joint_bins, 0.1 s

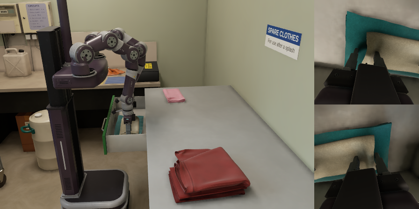R joints -34 72 40 84 -1 -15 35, 265 -51 697, -1 0 -100, 0 -100 0, 48. L joints -6 79 31 96 -1 -25 7, 263 167 695, -1 0 -100, 1 -100 0, 48. Torso joints 809. Base. Camera 402 -1639 1534, 3 92 -38, 100 -4 -2

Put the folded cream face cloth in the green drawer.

129 128 128 128 128 127 127 129 130 128 128 128 128 128 126 129 128 128 128 128
